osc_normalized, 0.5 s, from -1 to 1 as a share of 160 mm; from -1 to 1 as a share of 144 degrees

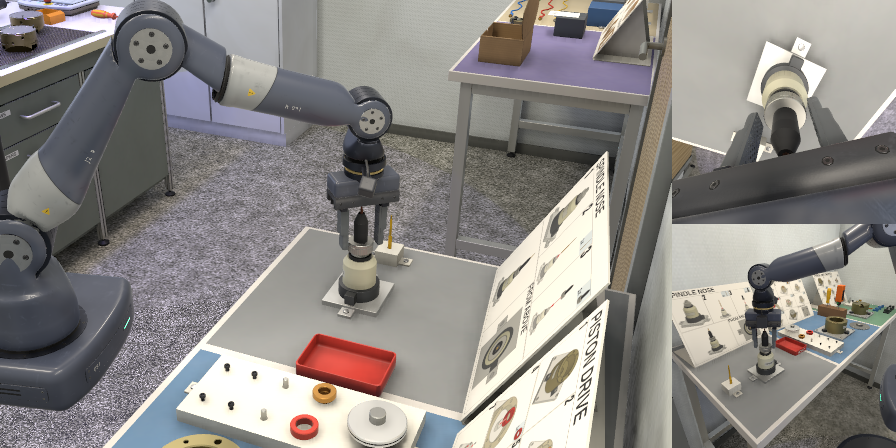R 567 191 966, 0 0 -100, -89 -45 0, 52. Camera 672 -915 1593, -12 87 -48, 99 14 1

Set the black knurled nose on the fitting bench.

[-0.001, 0.001, -0.004, -0.001, 0.000, -0.418, 0.06]
